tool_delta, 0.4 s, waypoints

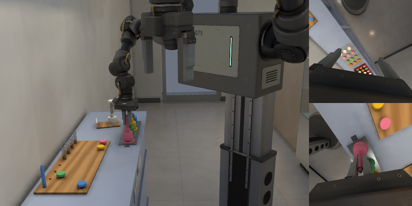R -154 552 1563, 0 100 0, -96 0 29, 13. L 23 132 693, 0 100 0, 66 0 -75, 110. Base. Camera 657, -1 28 96, 100 3 0

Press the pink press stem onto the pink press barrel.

R500500504500500500494 L500499500 B500500500
